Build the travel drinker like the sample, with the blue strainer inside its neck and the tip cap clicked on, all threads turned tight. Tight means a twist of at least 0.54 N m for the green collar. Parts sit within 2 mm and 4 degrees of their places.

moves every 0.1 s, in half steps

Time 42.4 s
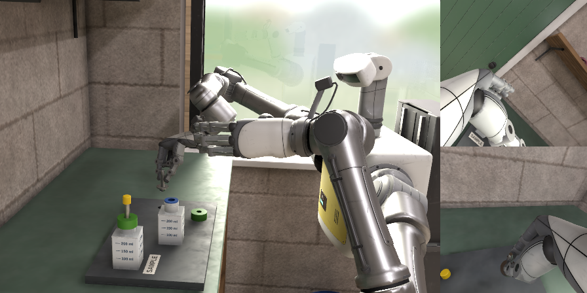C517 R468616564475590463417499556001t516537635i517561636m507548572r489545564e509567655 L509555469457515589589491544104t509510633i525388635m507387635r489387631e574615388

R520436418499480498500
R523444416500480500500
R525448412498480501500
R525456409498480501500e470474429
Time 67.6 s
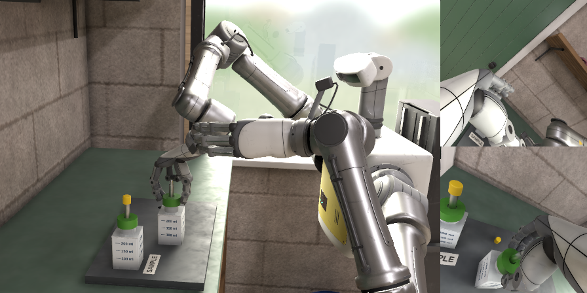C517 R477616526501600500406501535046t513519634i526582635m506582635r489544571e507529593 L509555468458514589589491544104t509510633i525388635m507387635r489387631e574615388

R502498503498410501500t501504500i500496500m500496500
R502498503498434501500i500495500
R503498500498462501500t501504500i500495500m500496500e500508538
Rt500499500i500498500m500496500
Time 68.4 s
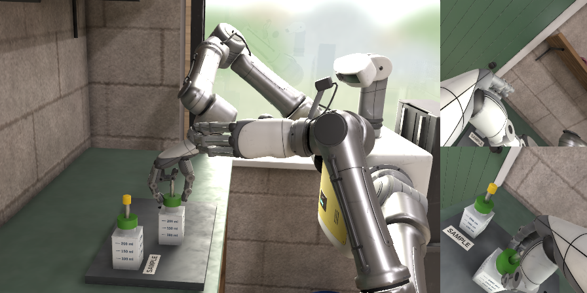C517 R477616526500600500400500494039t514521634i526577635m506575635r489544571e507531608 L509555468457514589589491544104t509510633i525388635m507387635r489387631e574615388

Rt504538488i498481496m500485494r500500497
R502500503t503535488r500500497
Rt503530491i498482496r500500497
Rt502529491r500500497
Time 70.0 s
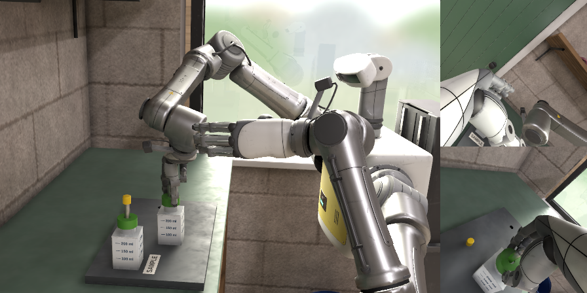C517 R477616526500600500486500599035t514524634i526576635m507574635r489546560e505534578 L509555468457515589589491544104t509510633i525388635m507387635r489387631e574614388

R501500502500608500500t505542483
R500500503500608497500t505542483e473544485
R501502504499608498500t504542484
R501502504500608500500t504542484
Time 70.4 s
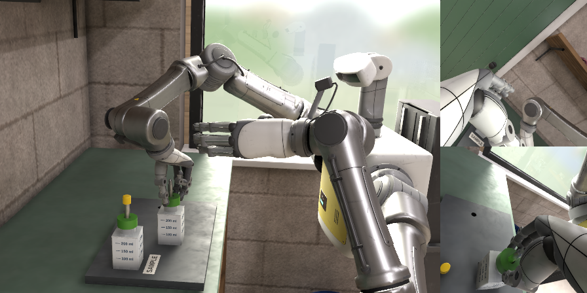C517 R477616526500600500561500579035t514524634i526576635m507574635r489546560e500542575 L509555468457514589589491544104t509510633i525388635m507387635r489387631e574614388

R501502504500610500500t504542484
R499502506499610498500t504542484e483518549
R499502506499608498500t504542484
R499500506499608498500t504542484
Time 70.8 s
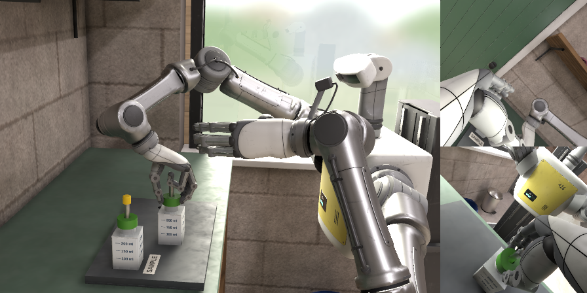C517 R477616526500600501599500510035t514524634i526576635m507574635r489546560e497545586 L509555468457514589589491544104t509510633i525388635m507387635r489387631e574615387

R499500506497608500500t504542484
R501502504497610500500t504542484e512476590
R501502504499610498500t504542484
R501500504497608500500t504542483
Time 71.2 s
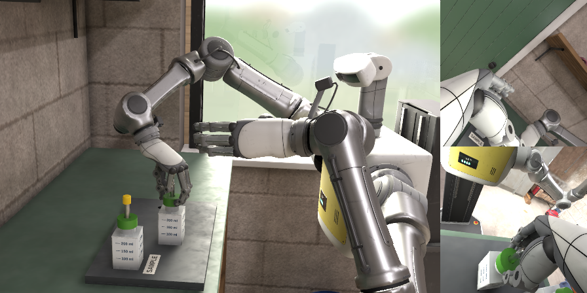C517 R477616526500600501576500435035t514524634i526576635m507574635r489546560e500540604 L509555468457514589589491544104t509510633i525388635m507387635r489387631e574615388

R502502506497600500500t502527492i498486496m499488495
R502500506498580501500t500505499i500497499m500498499e535466551
R502500506498556501500t500499500i500501500m500501500
R502502503498528501500
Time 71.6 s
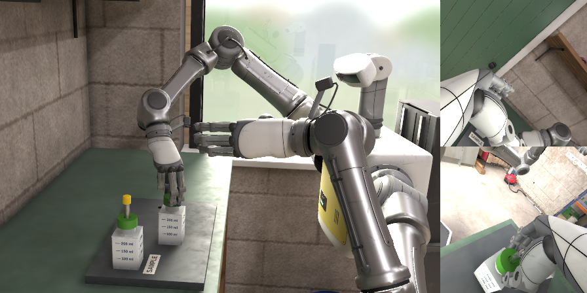C517 R477616526500600500534500406039t514522634i526578635m507576635r489546560e507533616 L509555468457514589589491544104t509510633i525388635m507387635r489387631e574615388

Rt500500499i500501500m500501500
Rt500500499i500501500
R502500503500490500500t500497500i500504500m500504500
R502498503500470500500t499495500i500507500m500507500r500498504
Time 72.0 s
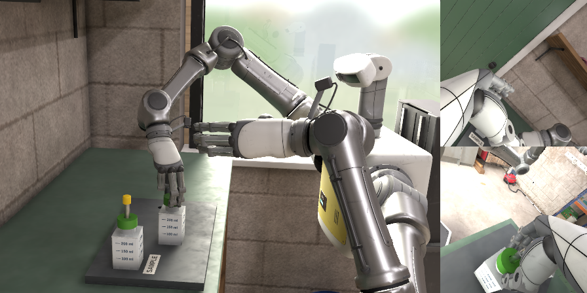C517 R477617527500600500538500408043t514520634i526580635m507578635r489546560e507533616 L509555468457514589589491544104t509510633i525388635m507387635r489387631e574615388

R501498502500444500500t499497500i500505500m500507500r500499506
R500498500498416501500t500499500i500502500m500503500r500499507e460540443
R501500502500398500500t500502500i500498500m500499500r500499506
R501500502500390500500r500499505
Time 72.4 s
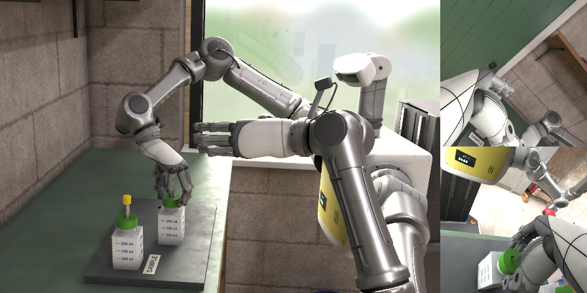C517 R477617527500600499586500450048t513519634i526583635m507583635r489544568e500540606 L509555468457515589589491544104t509510633i525388635m507387635r489387631e574615388

R501500502500390500500e475536400
R504498502501390502500
R504498502503388500500r500500501
R503498500503390500500
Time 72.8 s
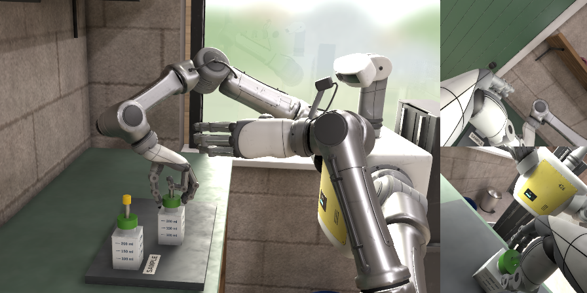C517 R477617527501600499595500530046t513519634i526582635m507582635r489544571e496546587 L509555468457514589589491544104t509510633i525388635m507387635r489387631e574615388

R503498500501390502500e512498425
R504498502501390502500
R502498503502388503500
R501498502502388503500e526468472
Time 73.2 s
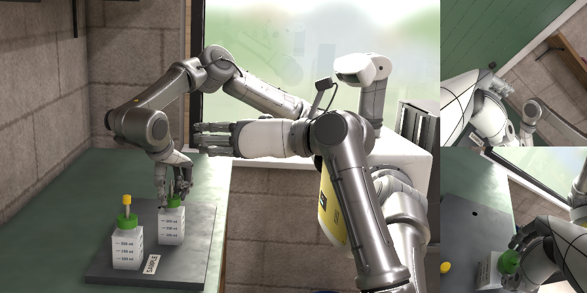C517 R477617526501600499543501590047t513519634i526582635m507582635r489544571e499543576 L509555468457514589589491544104t509510633i525388635m507387635r489387631e574615388

R501496502501388502500
R502496503501390502500
R502498503500390503500e523458525
R502498503498388501500
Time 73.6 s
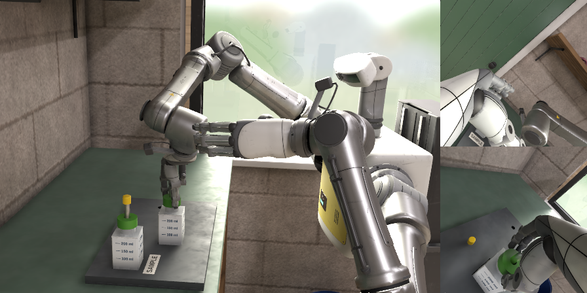C517 R477617526501600500462501593047t513519634i526582635m507582635r489544571e505535578 L509555468458514589589491544104t509510633i525388635m507387635r489387631e574615388

R502496503498388501500
R501496502498390501500e509476569
R501496502498390501500
R504498502498388501500
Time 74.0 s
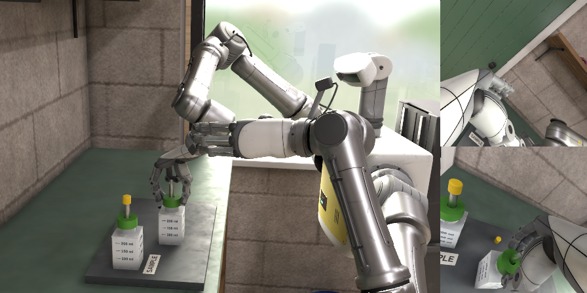C517 R477617526501600500406501534047t513519634i526582635m507582635r489544571e507529594 L509555468458514589589491544104t509510633i525388635m507387635r489387631e574615388

R502498503498398501500i500497500m500498500
R502496503498420501500i500495500m500495500
R502498503498446501500i500495500e499516557
R501498502498474501500i500495500m500496500
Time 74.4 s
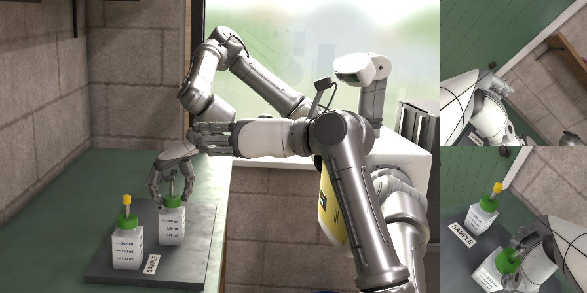C517 R477617527500600501402500483042t513519634i526578635m507577635r489544571e506533611 L509555469457515589589491544104t509510633i525388635m507387635r489387631e574615388

R503498500497492500500i499500500m500496500
Rm500496500
Rm500496500
R502498503500510500500t501512499i500493499m500495499r500500499
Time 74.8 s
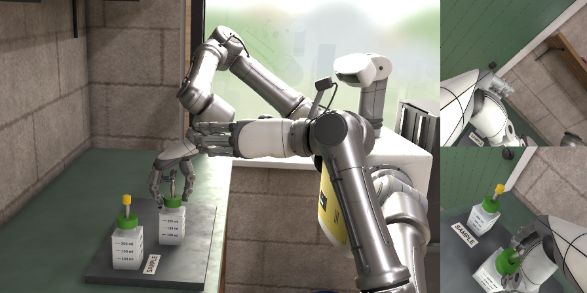C517 R477617527500600500402500482041t513519634i525578635m507574635r489544571e506533613 L509555468457514589589491544104t509510633i525388635m507387635r489387631e574615388

R502498503500528500500t502529493i499485496m500489495r500500497
R503498500500552500500t504538488i498480495m499484493
R503500500500578500500t504539486i497479494m499483492r500500497
R501500502500596500500t504540485i497478493m499482492r500500497e504488398
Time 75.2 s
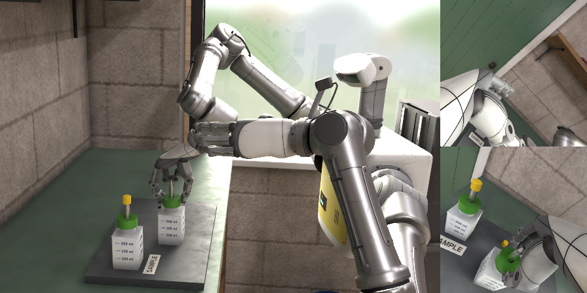C517 R477617527500600499404501527034t514524633i526577635m506573634r489544568e506531602 L509555468457514589589491544104t509510633i525388635m507387635r489387631e574615388

R501498502500604500500t504538486i497477493r500500497
R501498502502606499500t503538486r500500497
R501500502502604499500t503538486r500501497
R501500502503604500500t503538486r500501497e490530429
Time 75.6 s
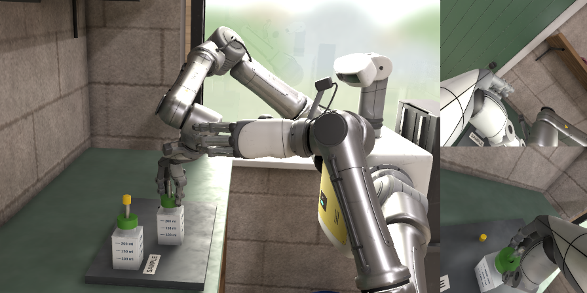C517 R477617526501600499451501587034t514524634i526577635m506572634r489544564e506532584 L509555468457515589589491544104t509510633i525388635m507387635r489387631e574615388

R502500503503604500500t503538486m500483493r500501497
R501500502500604500500t503538486
R500500503500604500500t503538486r500501498
R501500504500604500500t503538486e478540485
